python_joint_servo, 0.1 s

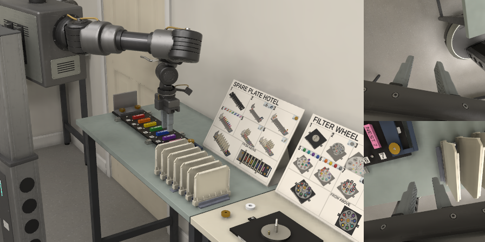R joints 96 68 -118 135 -71 -14 -16, 330 -397 155, 0 0 -100, -18 -98 0, 30. L joints 107 61 -122 126 -71 -3 -70, 394 391 198, 0 0 -100, -68 -73 0, 40. Torso joints 880. Base. Camera -912 -1887 947, 62 70 -37, 75 -66 0
right.servo_j([1.671, 1.182, -2.064, 2.352, -1.247, -0.251, -0.274])
right.gripper.move(0.030)
left.servo_j([1.864, 1.057, -2.129, 2.207, -1.245, -0.058, -1.223])
left.gripper.move(0.040)
torso.move(0.880)
base.move(0.000, 0.000, 0.000)

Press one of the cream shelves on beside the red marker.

right.servo_j([1.691, 1.361, -2.057, 2.330, -1.282, -0.232, -0.463])
left.servo_j([1.863, 1.057, -2.129, 2.204, -1.245, -0.058, -1.227])
